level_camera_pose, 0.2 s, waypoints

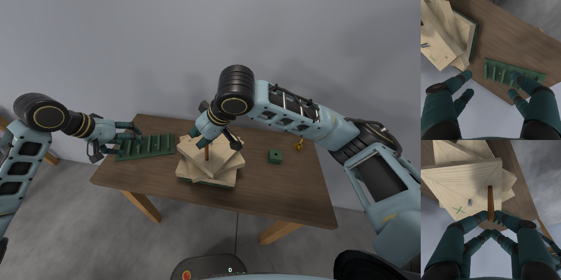R -22 367 317, -31 91 29, -72 -3 -69, 6, tips 19 -11 131, 19 12 132, -19 6 130, -19 -6 130. L -264 405 330, 33 87 36, -89 41 -19, 61, tips 19 39 131, 19 -39 131, -19 -39 131, -19 39 131. Base. Head -6 50. Camera 604, 0 77 64, 100 0 0
R495592329469591529428497431006t500500500i500500500m500500500r500500500 L434601332533587536411541481061t500500500i500500500m500500500r500500500 B500500500 E500500

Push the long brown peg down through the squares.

R495599329470591529428498431000t500512495i501482492m500487493r500513493 L434601332533587536411542482062i500499500r500501499 E502500
